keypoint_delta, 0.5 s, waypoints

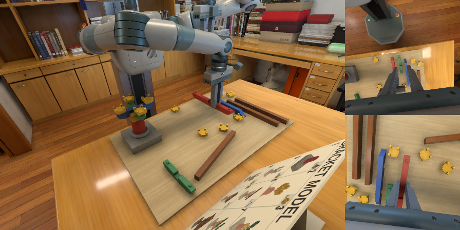R 176 412 684, 0 100 0, -82 0 -58, 17. L 150 185 847, 0 100 -1, 82 0 57, 30. Base. Camera 1223, -4 56 83, 100 7 0

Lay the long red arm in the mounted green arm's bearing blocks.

R384391433492500496506500506 L499598471501499500501499500 B500500500
